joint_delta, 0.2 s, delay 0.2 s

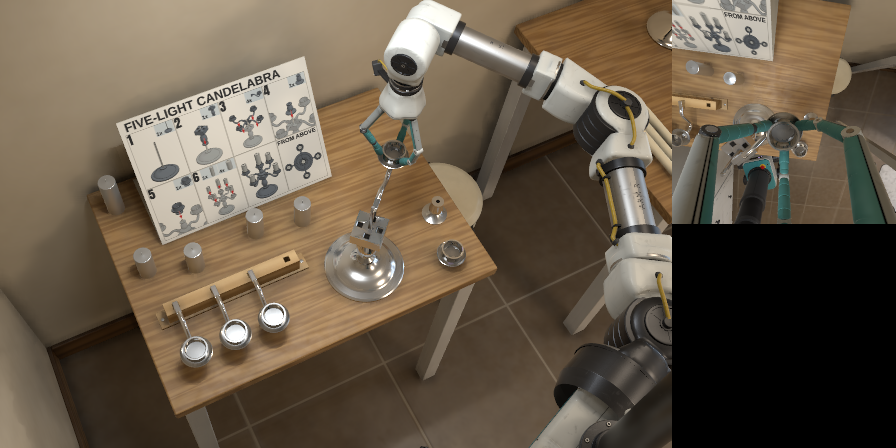R joints 93 52 -83 73 -92 98 -27, 610 -340 263, 0 0 -100, -67 -74 1, 40, tips 0 -27 198, 22 13 198, -24 14 199. Torso joints 372. Base. Camera 100 443 1552, 32 -39 -86, -73 -69 4

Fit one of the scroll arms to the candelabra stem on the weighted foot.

R498501498505496496494485t500520494i476486491m527483489 B500500500
